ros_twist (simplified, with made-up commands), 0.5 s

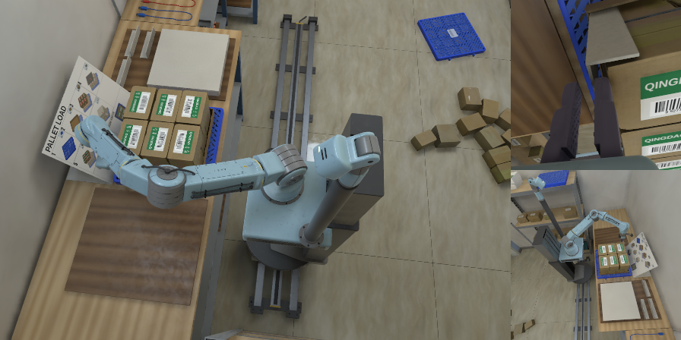R 666 -2 208, 0 -6 -100, 1 -100 6, 13. Base. Camera 109 496 1391, 4 -39 -92, -99 -12 0

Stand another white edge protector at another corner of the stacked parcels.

twist: {linear: {x: 0.049, y: -0.173, z: 0.041}, angular: {x: -0.08, y: -0.08, z: 0.94}}
gripper: {position: 0.019}
cmd_vel: {linear: {x: 0.000, y: 0.000}, angular: {z: 0.000}}
